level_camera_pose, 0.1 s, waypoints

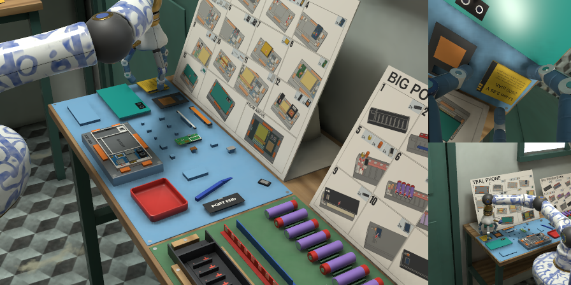R -163 679 1387, 0 100 0, -53 0 85, 79, tips 0 -48 147, 41 24 146, -41 24 146. Base. Camera 717, 0 53 85, 100 0 0
R459670597500600500447500585079t500500500i500500500m500500500 B500500500

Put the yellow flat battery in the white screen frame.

R460671600499600500447500585079t500501500
